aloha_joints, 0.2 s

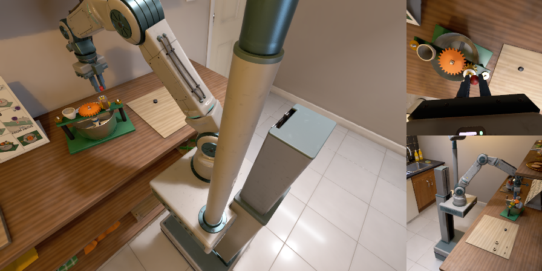R joints -27 30 -19 85 10 66 -11, 597 132 222, 1 -1 -100, 30 -95 1, 19. Torso joints 509. Base. Camera -166 336 678, 43 -52 -74, -72 -69 6
[-0.472, 0.522, -0.329, 1.490, 0.168, 1.151, -0.191, 0.17, 0.509, 0.000, 0.000, 0.000]

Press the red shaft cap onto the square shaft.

[-0.548, 0.583, -0.336, 1.400, 0.190, 1.184, -0.115, 0.00, 0.509, 0.000, 0.000, 0.000]
